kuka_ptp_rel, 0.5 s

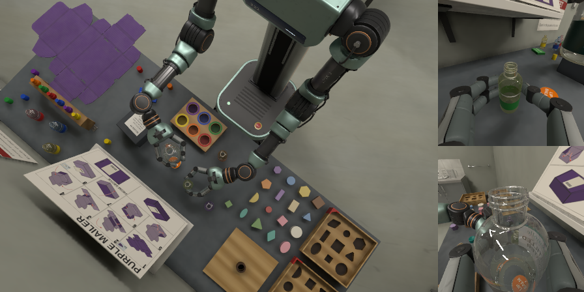R joints 29 -4 67 64 -73 12, 646 6 207, 31 89 -33, 95 -32 3, 22, tips 0 -22 143, 12 15 144, -12 20 144. L joints 21 -2 54 81 -38 -4, 685 78 78, 73 -62 -28, -65 -76 0, 30, tips 0 22 144, 12 -25 146, -12 -25 146. Torso joints 843. Base. Camera 659 202 1303, -13 -10 -99, -62 78 0

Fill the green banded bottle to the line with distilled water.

R: PTP_REL {A1 12.46, A2 -1.11, A3 -15.20, A4 1.73, A5 -3.51, A6 -15.99}
R: GRIP(6.9)
L: PTP_REL {A1 -4.66, A2 1.48, A3 22.66, A4 -18.72, A5 -19.49, A6 34.47}
L: GRIP(15.2)
